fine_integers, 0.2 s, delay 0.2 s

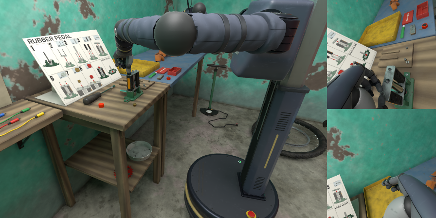R 511 -286 1089, 65 50 -57, 64 -76 7, 96, tips 15 -12 123, 21 106 124, 4 106 125, -13 107 122, -28 104 102. L 580 101 918, 0 1 -100, -48 88 1, 1, tips 17 -35 106, 19 -57 108, 7 -45 62, -10 -43 56, -22 -42 51. Base. Camera 271 870 1190, 16 -86 -48, -98 -20 3
51149,-28622,108932,-24036,-9265,-12950,9600,1494,-1204,12306,2111,10565,12424,395,10633,12532,-1255,10669,12162,-2815,10436,10223,57964,10080,91797,7770,-30420,-99,94,1707,-3484,10589,1880,-5663,10816,662,-4492,6246,-1048,-4302,5570,-2198,-4190,5074,0,0,0

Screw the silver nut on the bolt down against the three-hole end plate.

51161,-28618,108907,-24039,-9265,-12949,9600,1492,-1200,12307,2112,10562,12425,393,10631,12533,-1256,10666,12164,-2816,10434,10224,57851,10278,91762,16358,-26775,-126,522,1768,-3190,10564,1877,-6094,10823,663,-4443,6342,-1024,-4250,5585,-2158,-4188,5080,22,-1,-1
